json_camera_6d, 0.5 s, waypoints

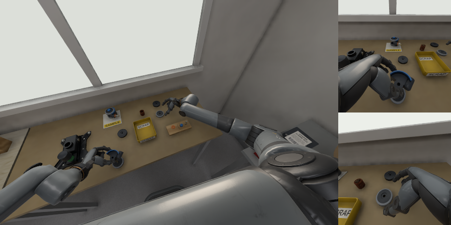R -26 -25 798, -63 60 50, -15 -72 68, 51, tips 17 0 124, 28 92 125, 6 44 74, -13 40 67. L -293 217 561, 50 30 81, 60 55 -57, 28, tips 17 -14 124, 26 -72 125, 6 -45 64, -14 -42 57. Base. Camera 664, 0 -63 -78
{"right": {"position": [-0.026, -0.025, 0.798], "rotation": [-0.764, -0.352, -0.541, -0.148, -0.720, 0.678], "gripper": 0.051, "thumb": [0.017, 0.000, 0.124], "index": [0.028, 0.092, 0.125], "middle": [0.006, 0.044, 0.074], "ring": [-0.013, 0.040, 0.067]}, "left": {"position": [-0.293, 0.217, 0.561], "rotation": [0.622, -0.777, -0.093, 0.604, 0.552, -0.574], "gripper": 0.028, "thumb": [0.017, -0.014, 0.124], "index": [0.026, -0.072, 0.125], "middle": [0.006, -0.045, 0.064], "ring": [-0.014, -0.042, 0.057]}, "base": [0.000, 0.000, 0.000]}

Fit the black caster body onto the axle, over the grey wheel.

{"right": {"position": [-0.026, -0.025, 0.798], "rotation": [-0.764, -0.352, -0.541, -0.148, -0.720, 0.678], "gripper": 0.052, "thumb": [0.017, 0.000, 0.124], "index": [0.028, 0.092, 0.125], "middle": [0.006, 0.044, 0.074], "ring": [-0.013, 0.040, 0.067]}, "left": {"position": [-0.294, 0.223, 0.568], "rotation": [0.621, -0.778, -0.093, 0.604, 0.552, -0.574], "gripper": 0.012, "thumb": [0.020, -0.031, 0.122], "index": [0.025, -0.057, 0.121], "middle": [0.006, -0.045, 0.064], "ring": [-0.013, -0.042, 0.057]}, "base": [0.000, 0.000, 0.000]}
